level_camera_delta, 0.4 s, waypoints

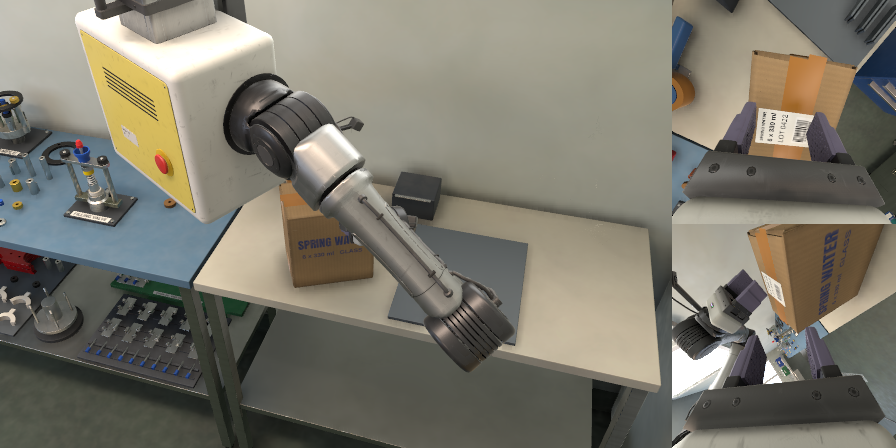R 4 875 1036, -38 48 79, 7 87 -49, 50. L -32 907 1220, 33 94 2, 15 -3 -99, 64. Base. Camera 2039, -2 66 75, 100 3 0

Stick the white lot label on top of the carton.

R500500500500500500500 L526486578488499490500 B500500500
